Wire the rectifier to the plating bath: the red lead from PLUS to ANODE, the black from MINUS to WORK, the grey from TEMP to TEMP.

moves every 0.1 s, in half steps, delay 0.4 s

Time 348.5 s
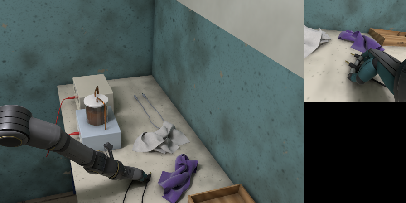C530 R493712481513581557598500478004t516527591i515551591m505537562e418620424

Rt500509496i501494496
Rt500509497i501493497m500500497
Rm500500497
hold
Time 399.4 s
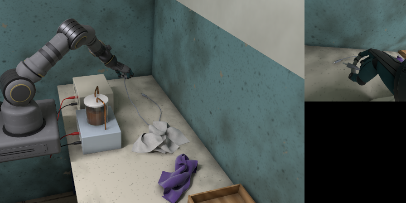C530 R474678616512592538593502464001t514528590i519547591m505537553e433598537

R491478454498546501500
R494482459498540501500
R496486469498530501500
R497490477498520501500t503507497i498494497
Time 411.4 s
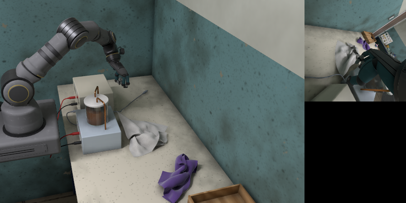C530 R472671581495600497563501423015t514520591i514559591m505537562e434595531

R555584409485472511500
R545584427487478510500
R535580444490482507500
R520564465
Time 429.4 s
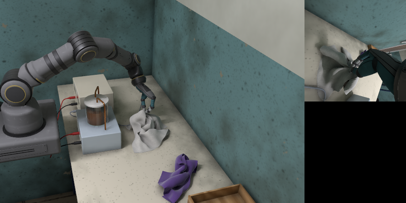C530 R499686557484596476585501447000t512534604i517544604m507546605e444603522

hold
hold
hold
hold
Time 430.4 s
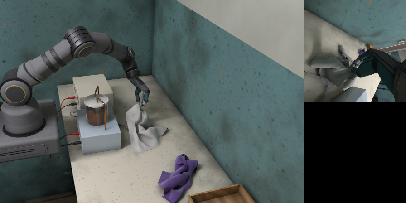C530 R493681560484596476585501447000t512534604i517544604m507546605e442600522

R504516438
R505516439
R505514446
R504512453
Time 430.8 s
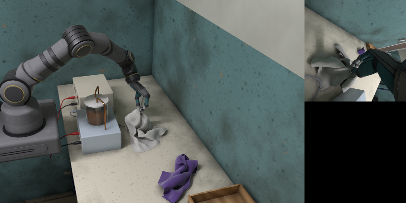C530 R493683552484596476585501447000t512534604i517544604m507546605e441597517

R503512462
R501512467
R503510471
R504510472
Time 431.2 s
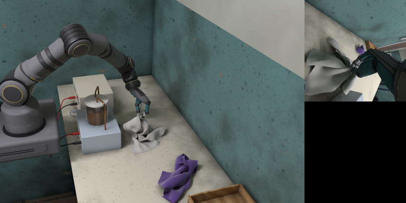C530 R494685544484596476585501447000t512534604i517544604m507546605e441595512

R504510472
R504512472
R504512472
R504512472
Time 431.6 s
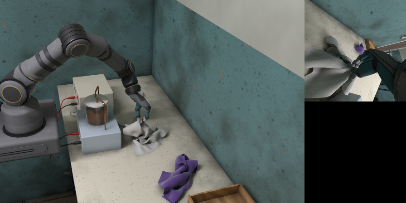C530 R494687538484596476585501447000t512534604i517544604m507546605e440594510

R502512473
R502512473
R504512472
R504512472
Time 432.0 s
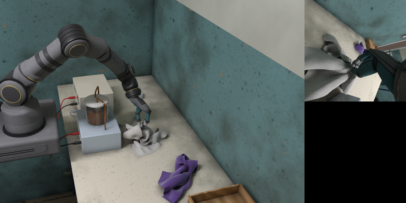C530 R495689533484596476585501447000t512534604i517544604m507546605e440594508

R504512474
R503510477
hold
hold
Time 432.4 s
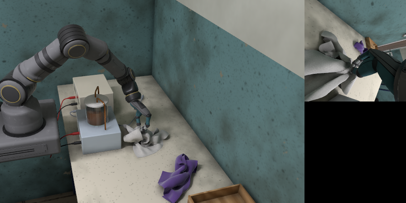C530 R495691529484596476585501447000t512534604i517544604m507546605e440594506

hold
hold
R509502505
R519504514
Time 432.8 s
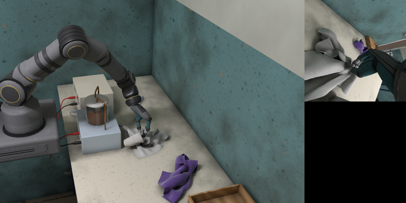C530 R495693525484596476585501447000t512534604i517544604m507546605e440594505

R528506521
R533506527
R534506529
R535506531
R534506533
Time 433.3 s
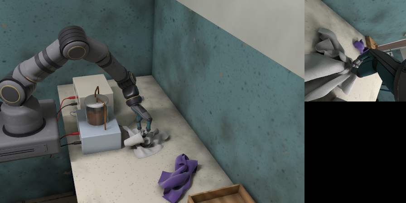C530 R496693526484596476585501447000t512534604i517544604m507546605e441595506

R534504533
R531502537
R529502538
R527500538
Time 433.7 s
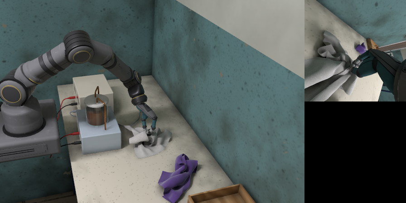C530 R502695530483596476585501447000t512534604i517544604m507546605e444599508

R525500539
R524500542
R522500543
R521500543
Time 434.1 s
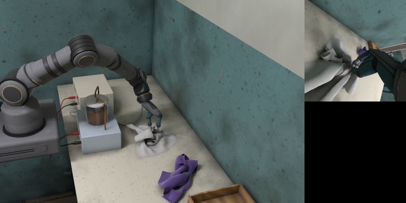C530 R506695535483596476585501447000t512534604i517544604m507546605e447604512

R518500542
R516498543
R514500544
R513498547
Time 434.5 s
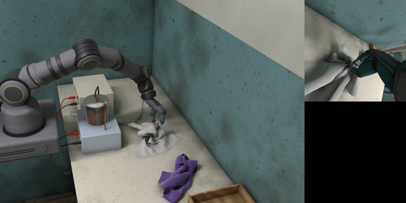C530 R511695543484596476585501447000t512534604i517544604m507546605e448609517

R512500545
R509500542
R508500534
hold
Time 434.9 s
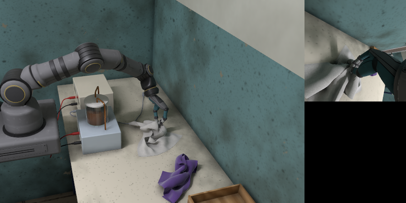C530 R513695549483596476585501447000t512534604i517544604m507546605e449614522

hold
hold
hold
hold
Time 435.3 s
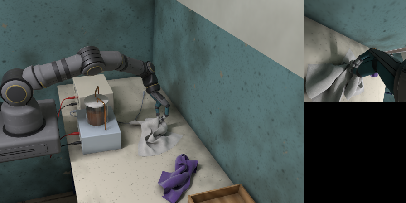C530 R515695557484596476585501447000t512534604i517544604m507546605e449619527

R502506495
R504514490
R506524484
R507530480
R506532478
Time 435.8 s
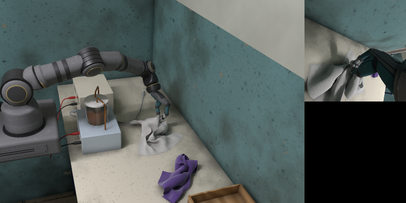C530 R515695558484596476585501447000t512534604i517544604m507546605e449620528

R506532478
R505528481
R505524485t506535478i499480488
Rt504524487i499488493m497493495
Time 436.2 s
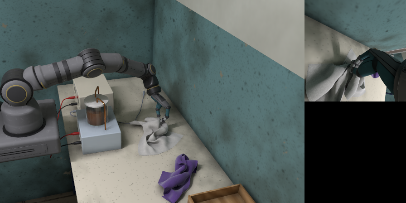C530 R516698556484596476585501447000t512534604i517544604m507546605e449621528

R502508495t501501498i500506500m497506499
Rt501483501i501518501m497516500
Rt502479501i504519502m499516501
Rt501479501i502516501m499513501
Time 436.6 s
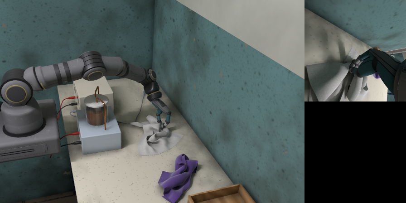C530 R517703553484596476585501447000t512534604i517544604m507546605e450623526

Rt500491500i501506500m499505500
Rt500498500i500501500
R500496500
R500488500
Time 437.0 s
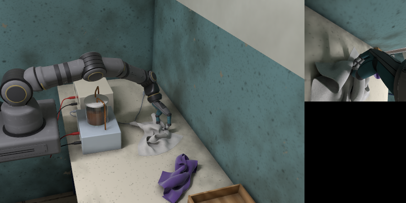C530 R517704553484596476585501447023t513523604i517558605m504559605e450624526

R497474499
R494460501
R492450501
R493444503
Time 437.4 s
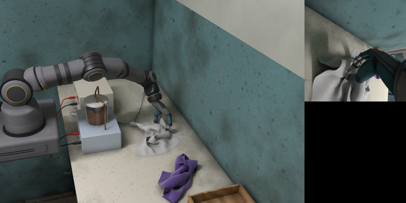C530 R517704553484596476585501447037t513514604i518564605m503564605e450624526

R493444503
R494452502
R494464502
hold
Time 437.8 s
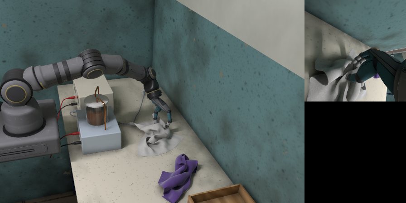C530 R516700553484596476585501447037t513515604i518564605m503564605e450620525

hold
R499496498
hold
hold
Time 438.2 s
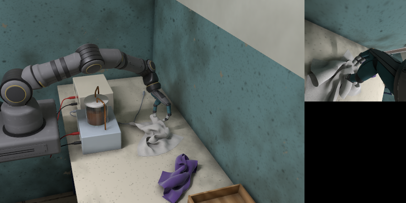C530 R515692554484596476585501447037t513515604i518564605m503564605e449615524

hold
R496500500502506499500t500505500i500495500m500496500
R488500503502512499500
R476502506505524496500t500505500m500496500
R465502509507534495500t500509499i500495499
R458502509508544492500t500501500i500499500
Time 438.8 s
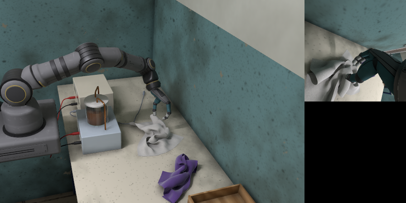C530 R515690554484596476585501447037t513515604i518564605m503564605e449614524

R454502509509548492500t500507499i500494499m501498500
R454502509508548492500t500497501i500501501m500499501
R452502510507548491500i500502500
R453502511507548491500
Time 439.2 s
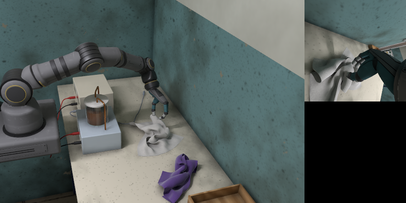C530 R512691555483596480579501438026t513521604i518558605m503559605e448614525

R453502511507548491500t500498500
R453502511506548489500
R453500511504548490500
R453502511504548490500
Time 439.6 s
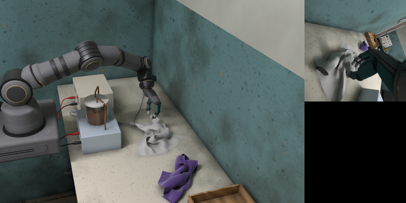C530 R506691556483598488563501422022t513523604i518556605m503558605e448614526

R452502510502548490500
R452502510502548490500
R453502511502548488500
R453506511502548488500
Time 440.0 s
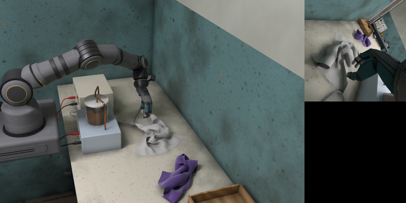C530 R497692559488599496537501407026t513520605i518559605m503558606e447613527

R455510511500546489500
R460520508501540491500
R468530507499532494500
R480534504500520496500
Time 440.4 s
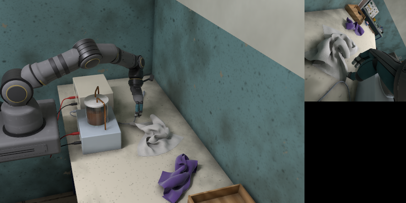C530 R490692561494600500511501401026t513520605i518559605m503558606e446612528

R492532501
R497520499499504498500
hold
R500504500
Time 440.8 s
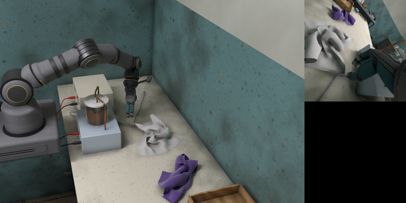C530 R483695563500600501488501401026t513520605i518559605m503558606e446613529

hold
hold
hold
R502506499
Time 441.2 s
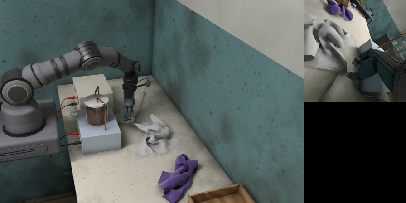C530 R482699563501600501483501401026t513520605i518559605m503558606e446615530

R502514499501500502500
R502524499
R503530501
R503532501498502501500
R503532501
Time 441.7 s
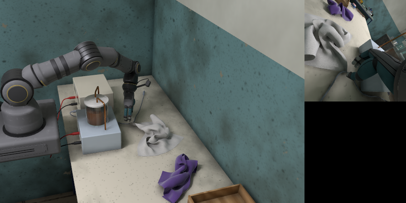C530 R482699563501600501483501401026t513520605i518559605m503558606e446616531

R503528501
R503522501
R502514499
hold
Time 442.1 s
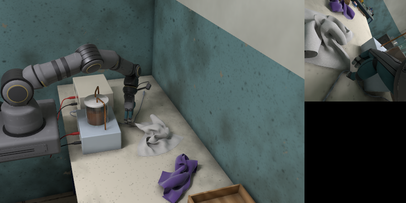C530 R482704563500600501483501401026t513520605i518559605m503558606e447619532

hold
Rt500503500i500498500m500496499
Rt500505500i500496501m500494500
R500500500t500505500i500496500
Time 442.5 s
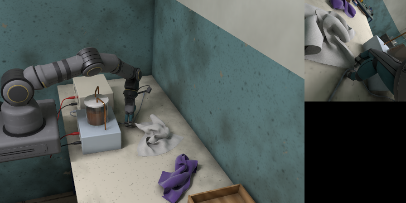C530 R483708564500600500482500402026t513520605i518559605m503558606e447623533

Rt500505500i500495500m500495500
Rt500505500i500494500m500494500
Ri500495500m500494500
Rt500505500i500494500m500494500
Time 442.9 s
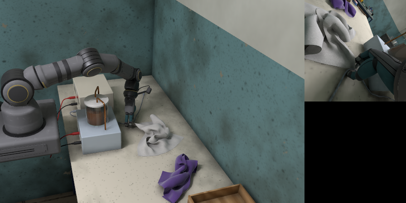C530 R483708564500600500482500402022t513522605i518557605m503555605e447623533

Rt500505500i500494500m500494500
Rt500506500i500494500m500494500
Rt499507499i500493499m501494499
Rt499508499i500493499m501493499
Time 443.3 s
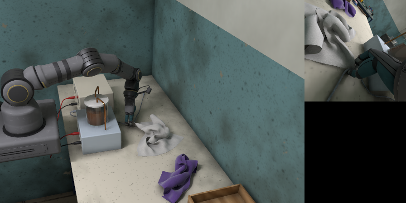C530 R483708564500600500482500402009t513527605i518551606m503548606e447623533

Rt499504499i500493498
Ri500493498m500497499
Rt501520493i498488495m500493496
Rt503534484i497480490m501488492
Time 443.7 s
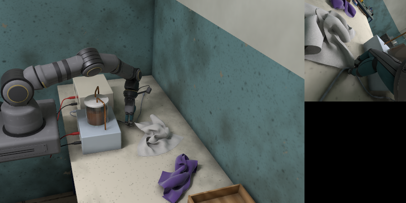C530 R483708564500600500482500402002t513530606i518546606m503543606e447623533

Rt505543474i496474484m502484490
hold
hold
Ri497476485
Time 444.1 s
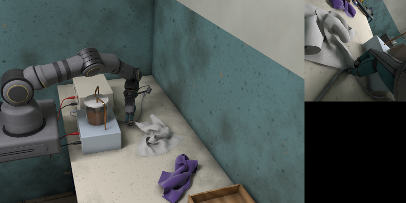C530 R483708564500600500482500402001t513529606i518543606m503542607e447623533

hold
R501500497501498502500
R503500497502492504500
R504500494502482506500
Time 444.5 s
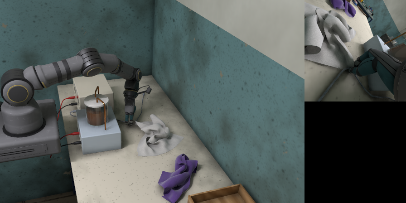C530 R483708564500600500482500402000t513532605i518541605m503542606e447623533

R505498491502472510500
R508496488502462514500
R508496488501456517500
R510496487499454518500
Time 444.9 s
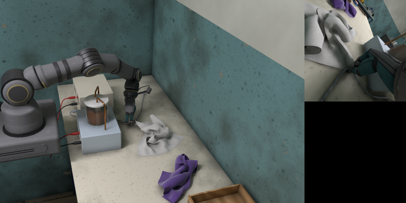C530 R483708564499600500483500401000t513533605i518541605m503541606e447623533

R509496485498454516500
R510496487497456514500
R508496488497460514500
R509496490497468512500
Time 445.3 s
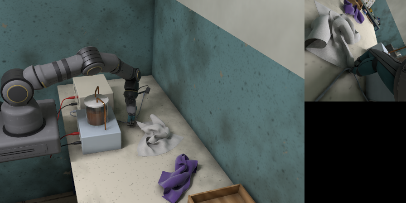C530 R484708562493600500501500400000t513533605i518540605m503541606e448621531

R509496490497476508500
hold
hold
R506498493500498500500
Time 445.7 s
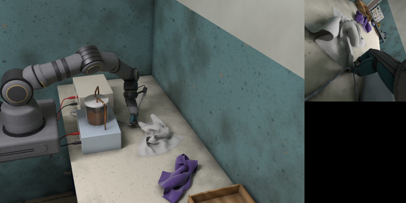C530 R484707561483598496528501404000t512533605i517539604m503541606e448619530

hold
hold
hold
Rt506536479i498480488m502488492
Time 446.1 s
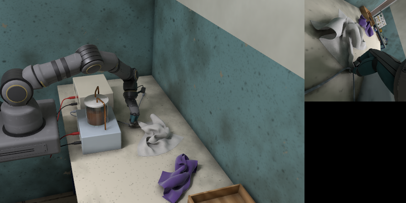C530 R484707560481598493536500407000t512533605i517539604m503541606e448618530

Rt503520490i499494496m501499496
Rt501497499i501512501m500513500
Rt500486500i501517501m501514500
Rt501485500i501519500m500516500
Rt501488499i500515499m500509500
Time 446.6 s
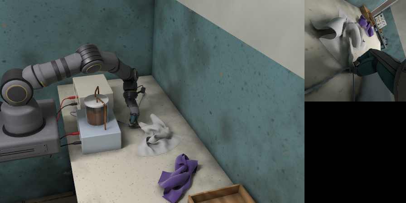C530 R484707560481598493536501407000t512533605i517539604m503541606e448618529

Rt501493499i500506500
Rt500499500i500500501
Rt500503501i500497501
hold
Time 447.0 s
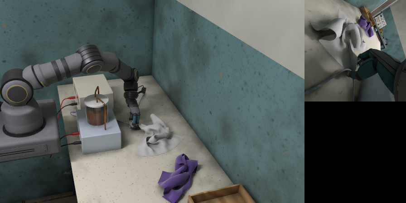C530 R485707559481598493536500407024t512520605i518557605m503556605e448618529

hold
hold
hold
R500492500501504497500
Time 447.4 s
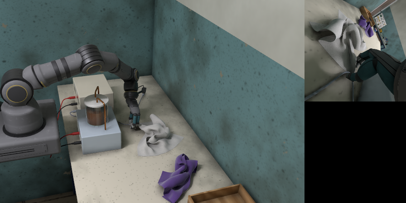C530 R485707559481598493536500407028t513518605i518559606m503559605e448618529

R498482501500508496500
R497472503501514493500
R496466506502520490500
R495468509504528490500
R494474511502532490500
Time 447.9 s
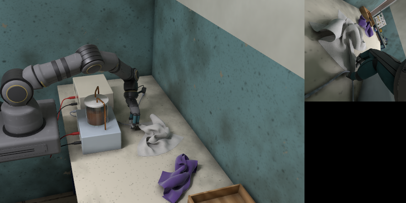C530 R485706559481598493535500406026t513520605i518559606m503559605e448618529

R496482510502532490500
R495488509501526493500
R496494506500520496500
R497496503501514497500
